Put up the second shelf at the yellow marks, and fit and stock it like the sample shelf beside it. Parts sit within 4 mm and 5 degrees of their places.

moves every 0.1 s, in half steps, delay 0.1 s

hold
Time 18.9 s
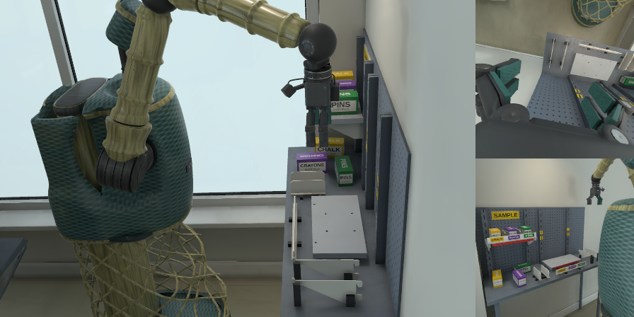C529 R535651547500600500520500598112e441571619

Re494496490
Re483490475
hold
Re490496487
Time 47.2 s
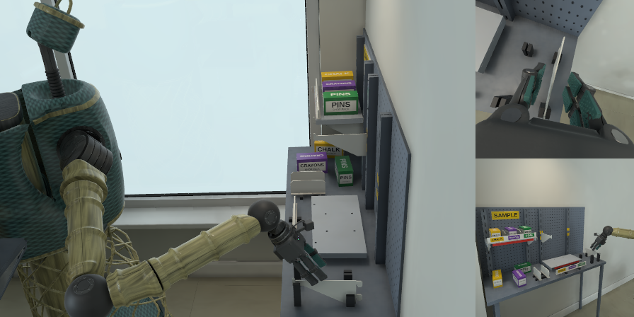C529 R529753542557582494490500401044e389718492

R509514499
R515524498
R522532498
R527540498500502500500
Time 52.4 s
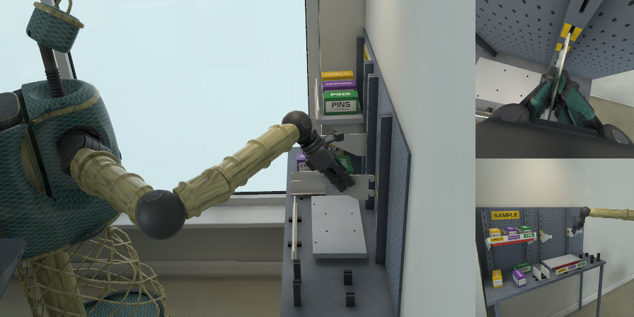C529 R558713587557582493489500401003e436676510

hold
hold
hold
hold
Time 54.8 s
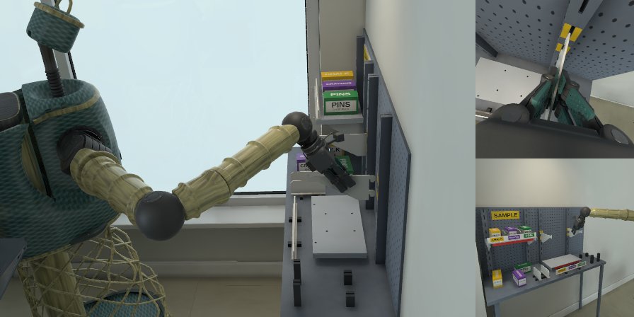C529 R558712588558581494490500400003e436676510

R500498500
hold
hold
hold
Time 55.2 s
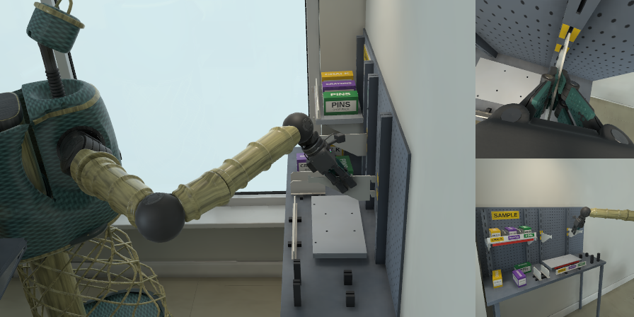C529 R558712587558581495490501400003e436676510

hold
hold
hold
hold
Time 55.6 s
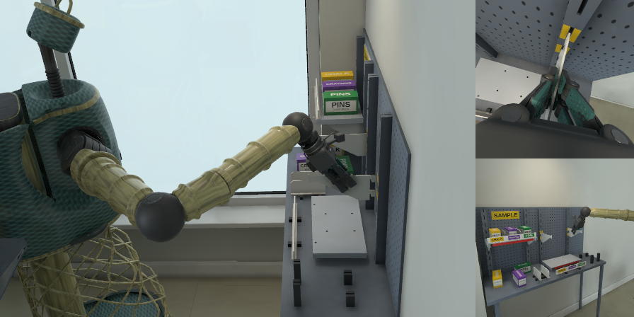C529 R558712587558581495490501400003e436676510

hold
hold
R500496500
hold
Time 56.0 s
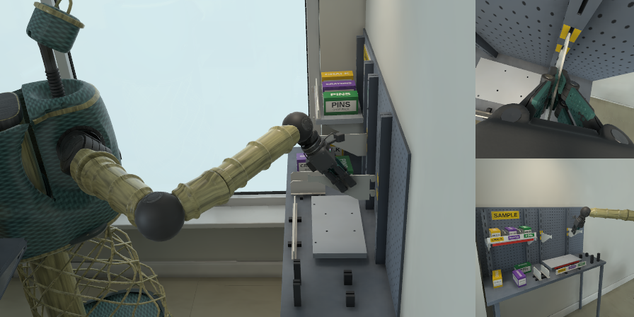C529 R558712587558581495490501400003e436676510

hold
hold
hold
hold
hold
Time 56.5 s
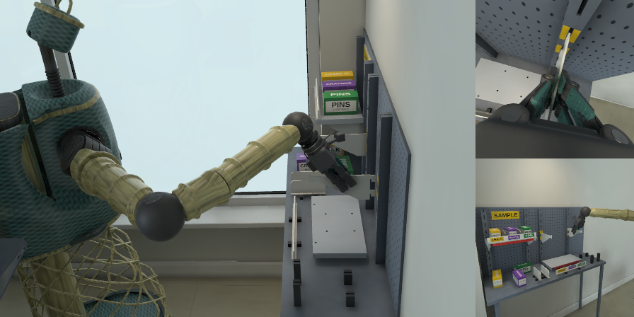C529 R558712587558581495490501400003e436676510

hold
hold
hold
hold
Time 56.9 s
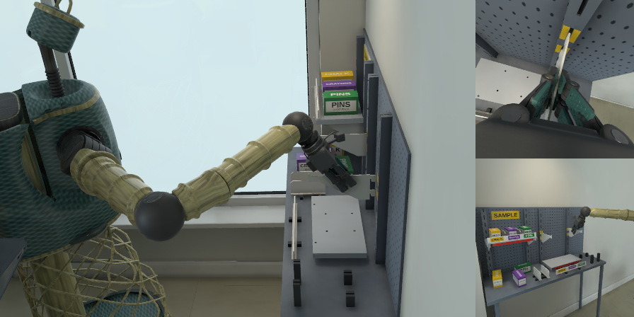C529 R558712587558581495490501400003e436676510

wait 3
R498498501
R502498499
R503498498
R507498500
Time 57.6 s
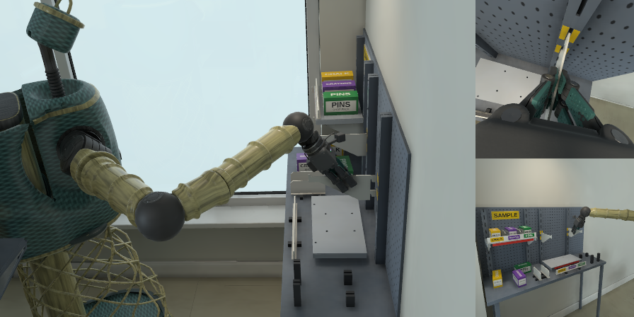C529 R559712587558581495490501400003e436676510

R507498500
R507496500
R507496500
R509496499
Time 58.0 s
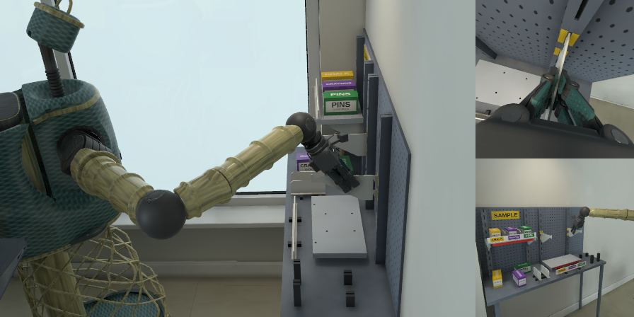C529 R561712587558581495491501400003e437675511

R509498499
R507498500
R505498501
R504502502
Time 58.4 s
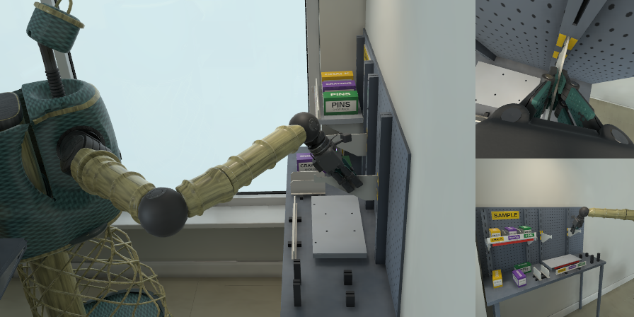C529 R563712586558581495490501400003e438675511

R499506503
R498506501
R498506501
R498506501
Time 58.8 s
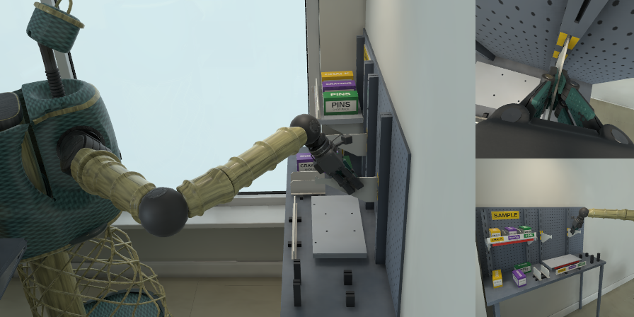C529 R563714586558581495490501400003e438675511

R497508502
R497508502
R495510503
hold
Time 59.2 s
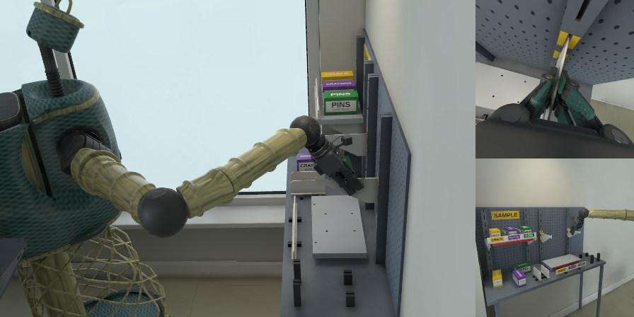C529 R563714586559581495490501401003e438675511

R496510500501500502500
hold
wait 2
R495512503
R495514503
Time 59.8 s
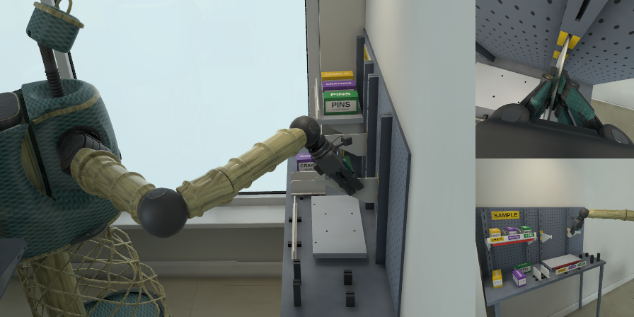C529 R563714586559581495490501401003e438675511

R494518501
R496520500
R496522500
R496524500
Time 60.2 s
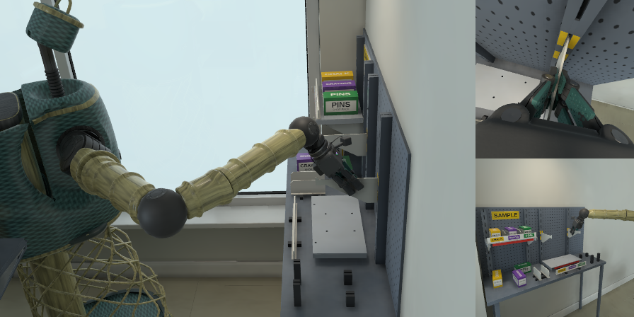C529 R563715587560580495490501401003e438676511

hold
hold
hold
R498520501500500507500
R500520500501500509500
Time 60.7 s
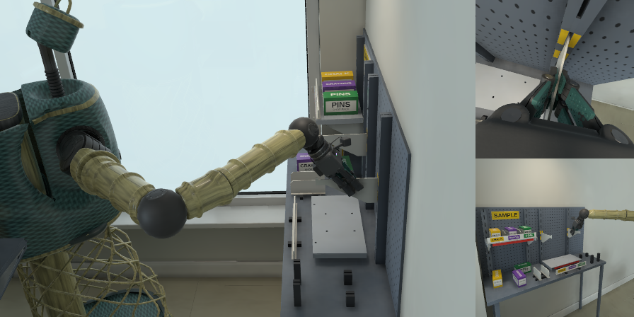C529 R563715587560580495490501401003e438675511

hold
hold
R502520499500500507500
R504518500
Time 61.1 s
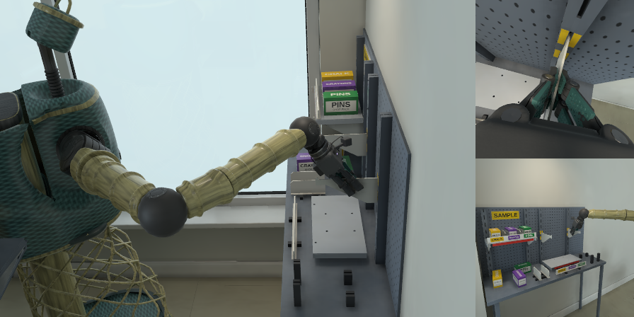C529 R563715587559581495490501401003e438675511

R506518499
R506518499
R509510499
R509506499
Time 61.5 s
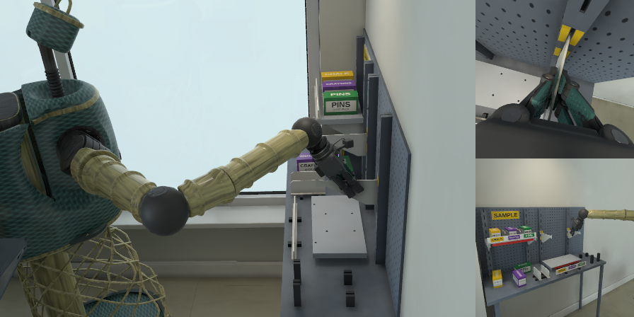C529 R563717586557582495490501401003e439675512

hold
hold
hold
R506504499500500500540
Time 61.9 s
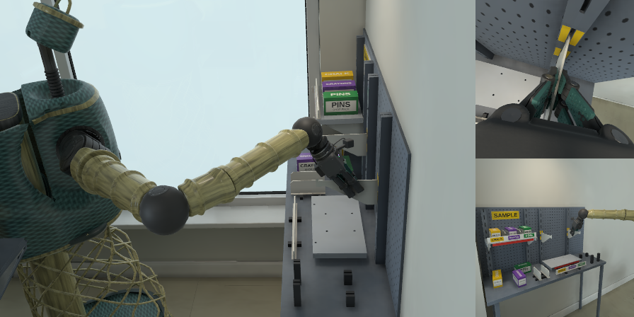C529 R563717587556583495490501401003e439674512

R503502501500500500540
R498500501500500500540
R492492502500500500540
R489482504500500500540
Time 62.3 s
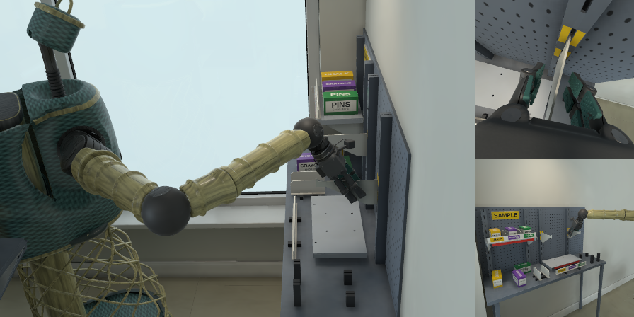C529 R564717586556583495490501401059e439674512

R487470505500500500531
R482450506
R476432507497498499500
R471434522493490500500
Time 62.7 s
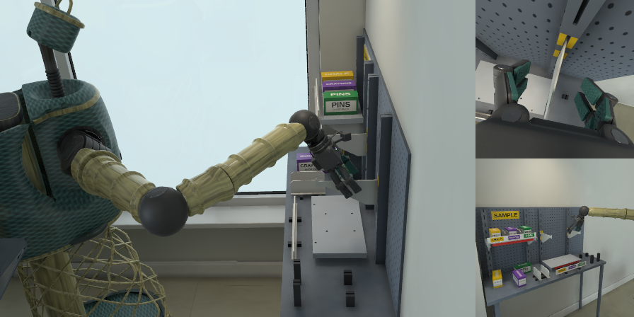C529 R560707587556582495490501400090e437673511

R471452541487480501500
R470474562479468503500
R470494578472458503500
R472520577467454503500e526480524
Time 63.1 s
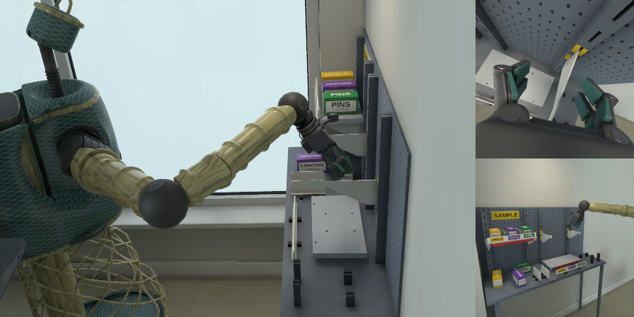C529 R554701599556582495513486402090e440668514

R472542570468454505500
R473566560470454504500
R473580553470454504500
R473590549470454504500
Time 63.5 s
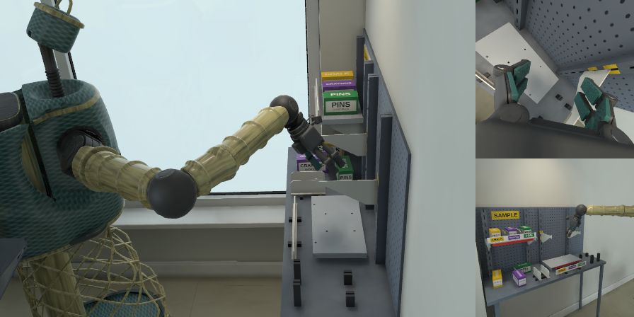C529 R548714612556583494545464418090e445666518

R474592550469452502500
R476592549469452502500
R477592547470454504500
R477592539470456504500
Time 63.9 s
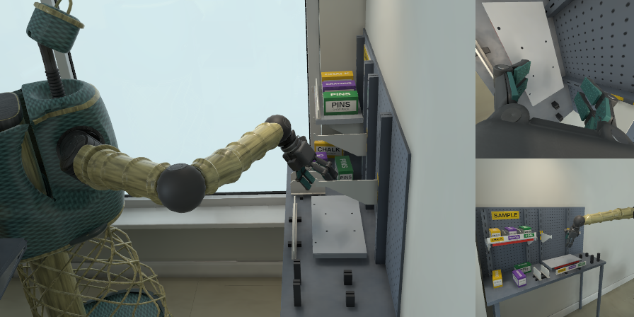C529 R543734623556583494570449449090e451665524

R480592528472458503500e527512521
R481588516474460504500e520518514
R484582505479464503500e514512512
R489560502485474502500e511508510
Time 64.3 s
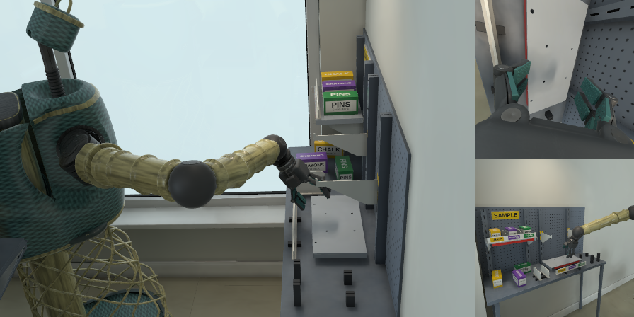C529 R539753627556583494581444482090e456667528

R492538502489484502500
R496518500
hold
R499498498500500500500
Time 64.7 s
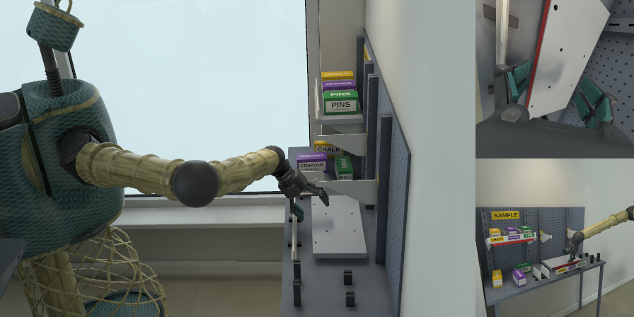C529 R539758627556583494582444491090e457668529

R498498501
hold
hold
hold
R503508501
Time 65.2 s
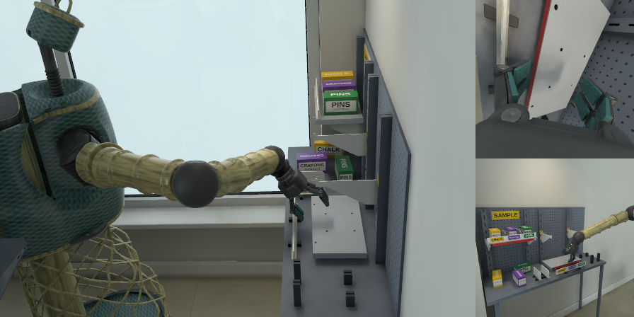C529 R538758627556583494582444491090e457668529

R507522500499500498500
R513536499500500496500
R516542500
R516540500500500493500
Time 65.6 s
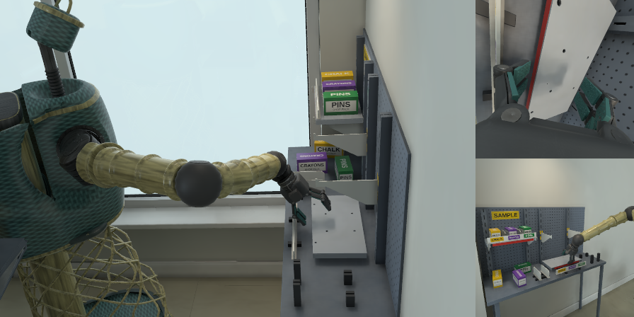C529 R541765626557582494581443491090e459670531

R516534500500498488500
R513526499498498485500
R511518498498500480500
R504510500498500473500
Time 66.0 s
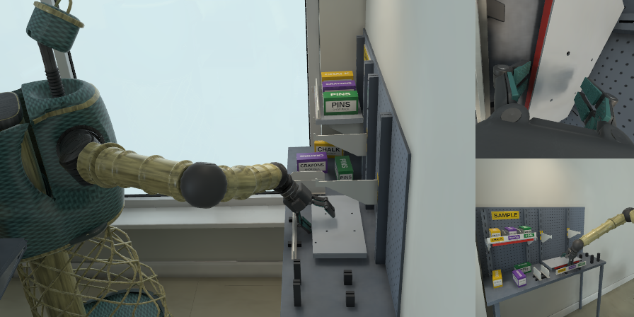C529 R545771626566575493575434492090e461672533

R500502500497500467500
R500496500496500465500
R501494502496500465500
R501492502497500467500
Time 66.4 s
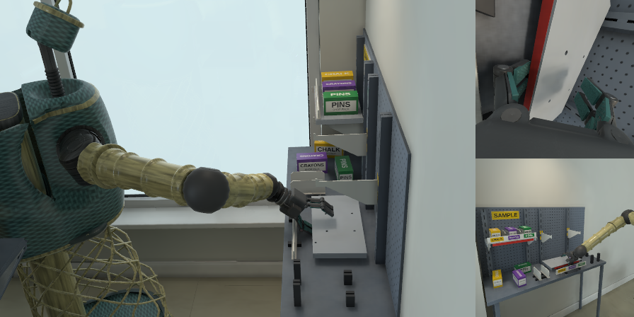C529 R545771626582557492557418494090e463677534

R498488501498500469500
R496482500496500474500
R494476501497500479500
R495476503499500482500
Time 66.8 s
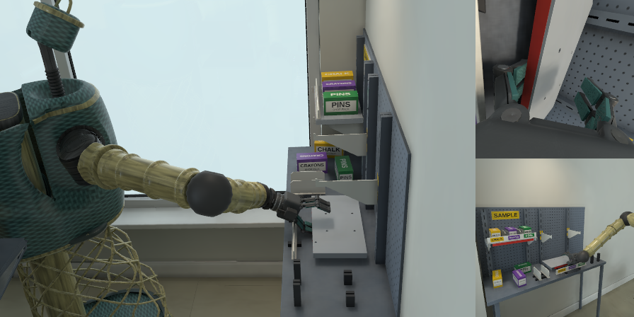C529 R544768626591540491540408496090e464679534

R497482502500500488500
R498490501499500494500
R498496501
hold
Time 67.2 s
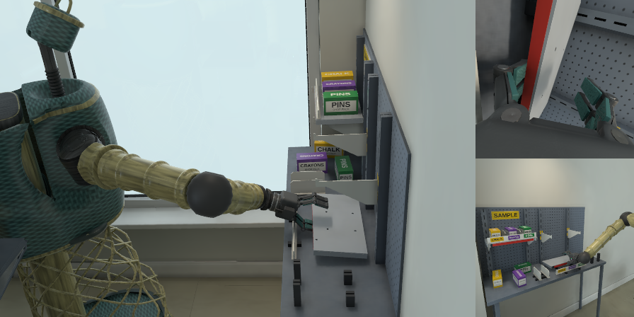C529 R544766626593534491534406496090e464680535

hold
R497496502500500500460
R494496501500500500460
R494496501500500500460
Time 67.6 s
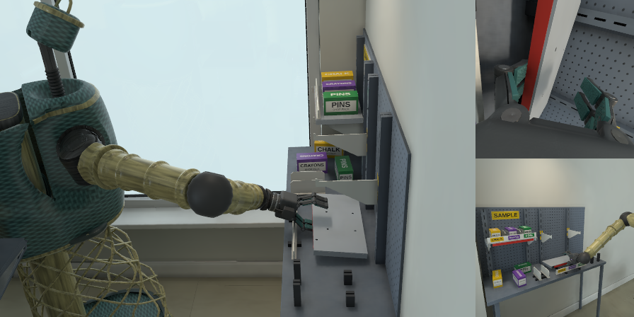C529 R543766626593534491534406496073e464680534

R494498501500500500460
R494498501500500500460
R494498501500500500464
hold
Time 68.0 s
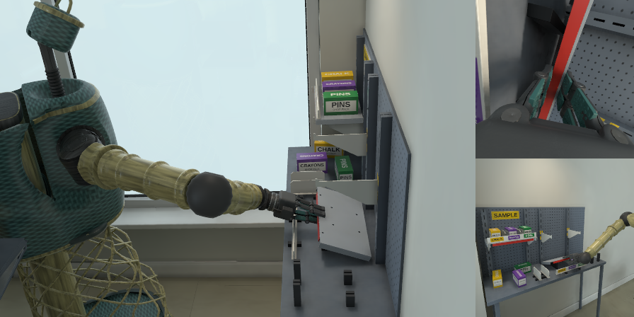C529 R542765627594534491534406496019e463680534

R494498501
hold
hold
hold
R500494500500500507500e491500489
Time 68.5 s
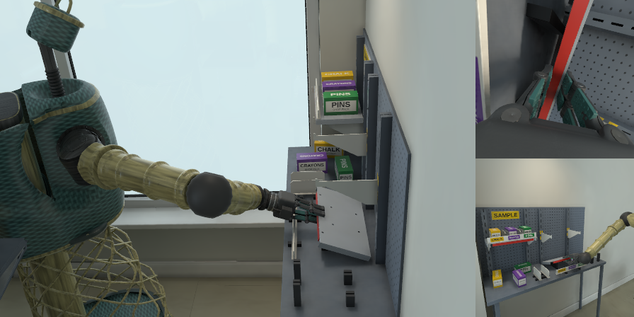C529 R542765627594534491533406496019e463680534

R503488501501500513500
R507478500503500524500
R512470500502502531500
R516462500504502537500
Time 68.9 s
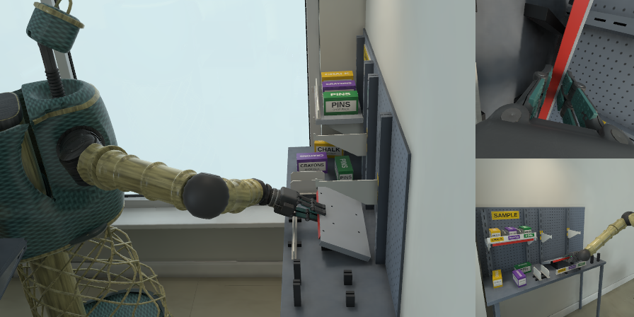C529 R544762626589545491545411495020e460676531

R520462498504500537500
R522460498504500537500
R525460499504500537500
R528460500505500539500
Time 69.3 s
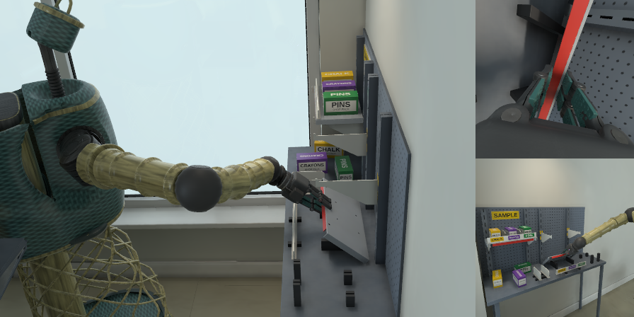C529 R548754626573568492567426493019e458669530

R531464498505500539500
R535466496504502537500
R535468496504502537500e516474527
R536464497503500533500e522482533
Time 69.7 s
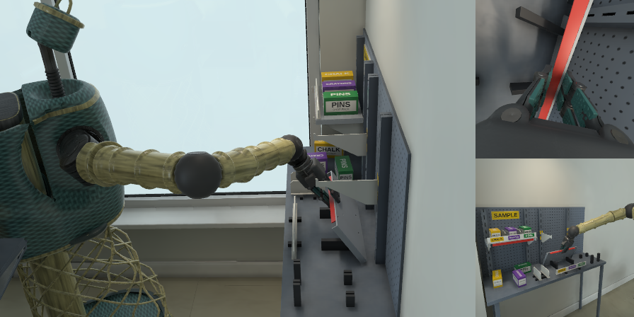C529 R555747625551586495586449491019e460662535

R534458498503500528500
R522444501502500520500
R505434501500500512500
R477428504500500504500
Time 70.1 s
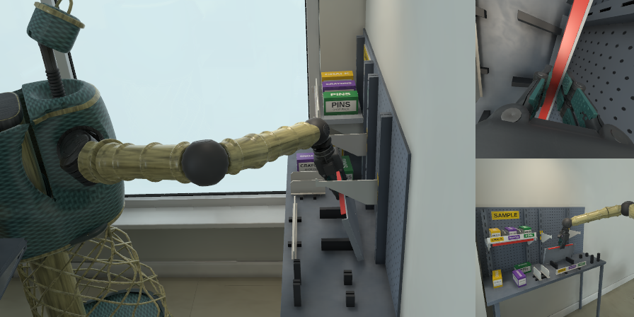C529 R562738624532595497594468490019e463657540

R449430507
R422436509
R408442510
R400444513
